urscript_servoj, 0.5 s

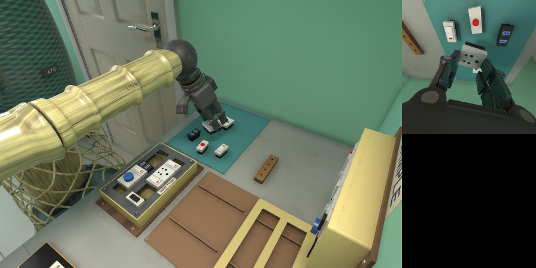R joints 90 31 88 110 -103 -66 -153, 721 81 886, 25 34 -91, -81 58 -1, 43. Torso joints 570. Camera 924 -485 1321, -31 70 -64, 93 37 -4
servoj([1.5657, 0.5465, 1.5332, 1.9216, -1.7894, -1.1437, -2.6672])
rq_move(158)
set_torso([0.570])

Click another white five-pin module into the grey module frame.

servoj([1.6059, 0.6004, 1.5143, 2.0688, -1.9852, -1.4046, -1.8300])
rq_move(180)
set_torso([0.567])
